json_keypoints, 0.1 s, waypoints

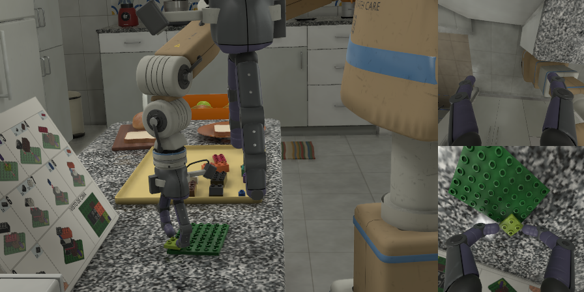R 421 -88 17, 0 0 -100, -35 94 0, 36, tips 0 -27 130, 0 26 131. L 334 426 323, 0 0 -100, 0 -100 0, 126, tips 0 75 146, 0 -74 147. Base. Camera 383 944 473, -5 -96 -26, -100 6 -4
{"right": {"points": [420.7, -87.8, 136.5, 430.4, -114.3, 16.5, 410.7, -61.4, 16.5], "thumb": [0.0, -26.9, 130.2], "index": [0.0, 26.0, 130.7]}, "left": {"points": [334.6, 426.1, 443.0, 334.3, 352.7, 323.2, 334.4, 498.8, 322.7], "thumb": [0.0, 74.5, 146.0], "index": [0.0, -74.1, 146.5]}, "base": [0.0, 0.0, 0.000]}

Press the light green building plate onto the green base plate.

{"right": {"points": [419.9, -89.4, 136.0, 429.4, -115.4, 16.0, 410.1, -63.6, 16.0], "thumb": [0.0, -26.9, 131.2], "index": [0.0, 25.7, 130.6]}, "left": {"points": [334.7, 425.4, 443.1, 334.5, 352.1, 323.2, 334.6, 498.2, 322.9]}, "base": [0.0, 0.6, 0.000]}
